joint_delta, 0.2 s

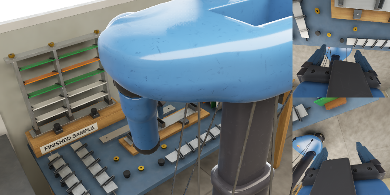R joints 64 28 81 0 -109 -64, 302 -679 261, 0 0 -100, 0 -100 0, 94. L joints -31 17 98 0 -114 31, 461 -13 255, 0 0 -100, 0 -100 0, 94. Torso joints 714. Base. Camera -553 499 1074, 77 -38 -52, -48 -87 -7

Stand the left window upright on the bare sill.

R500500499500501500500 L500500499500501500500
